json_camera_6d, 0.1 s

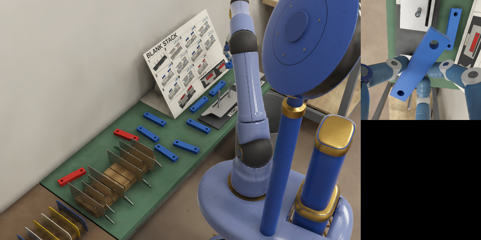R 230 -246 1957, 3 73 68, -49 -59 65, 20, tips 0 -25 147, 11 10 143, -10 10 143. Base. Camera 1379, -1 -72 -70
{"arm": {"position": [0.230, -0.246, 1.957], "rotation": [-0.874, 0.354, -0.334, -0.485, -0.586, 0.649], "gripper": 0.020, "thumb": [0.000, -0.025, 0.147], "index": [0.011, 0.010, 0.143], "middle": [-0.010, 0.010, 0.143]}, "base": [0.000, 0.000, 0.000]}

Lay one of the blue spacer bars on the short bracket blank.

{"arm": {"position": [0.264, -0.276, 1.984], "rotation": [-0.782, 0.448, -0.433, -0.622, -0.521, 0.585], "gripper": 0.005, "thumb": [0.000, -0.013, 0.142], "index": [0.007, 0.002, 0.140], "middle": [-0.007, 0.003, 0.140]}, "base": [0.000, 0.000, 0.000]}
